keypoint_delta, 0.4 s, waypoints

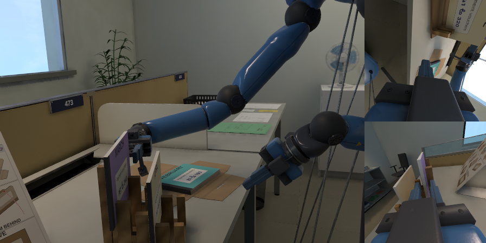R -146 252 826, -2 0 -100, -100 0 2, 26. L 150 319 792, -71 64 28, -59 -77 25, 0. Base. Camera 1176, -1 20 98, 100 4 0

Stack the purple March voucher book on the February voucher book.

R500500488499499499499499499 L500500500 B500500500
